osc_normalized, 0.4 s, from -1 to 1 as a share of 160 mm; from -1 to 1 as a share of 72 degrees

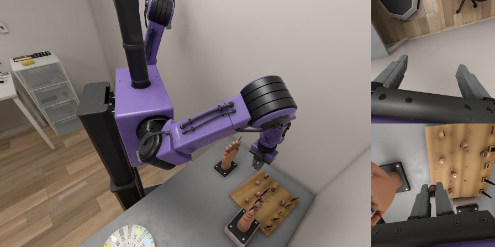R 490 -219 160, 0 0 -100, 42 -91 0, 15. L 250 500 597, 0 0 -100, 0 100 0, 94. Base. Camera 45 -566 816, 22 72 -66, 96 -28 1

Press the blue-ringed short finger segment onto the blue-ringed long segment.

[-0.285, 0.421, 0.343, 0.000, 0.000, 0.000, 0.99, 0.000, 0.000, 0.000, 0.000, 0.000, 0.000, -1.00, 0.000, 0.000, 0.000]
